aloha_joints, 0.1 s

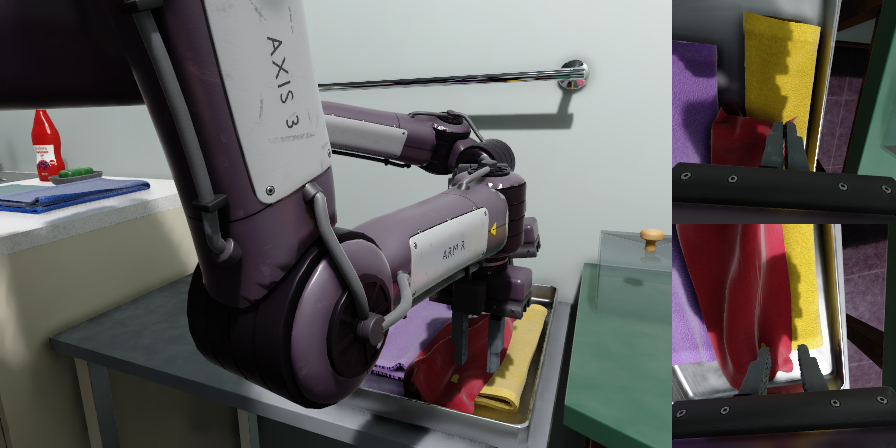R joints 9 -4 -18 83 -26 -92 22, 468 -50 782, 1 1 -100, 38 -92 0, 30. L joints 47 -2 -32 38 -53 -59 -76, 615 22 796, 13 -13 -98, 45 -88 17, 2. Torso joints 785. Base. Camera 21 -429 1104, 53 81 -25, 83 -55 -4
[0.818, -0.028, -0.553, 0.666, -0.924, -1.021, -1.326, 0.02, 0.163, -0.075, -0.318, 1.445, -0.453, -1.605, 0.386, 0.27, 0.785, 0.000, 0.000, 0.000]

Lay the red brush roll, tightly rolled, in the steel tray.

[0.818, -0.028, -0.553, 0.666, -0.924, -1.021, -1.325, 0.04, 0.164, -0.064, -0.341, 1.430, -0.447, -1.557, 0.393, 0.27, 0.785, 0.000, 0.000, 0.000]
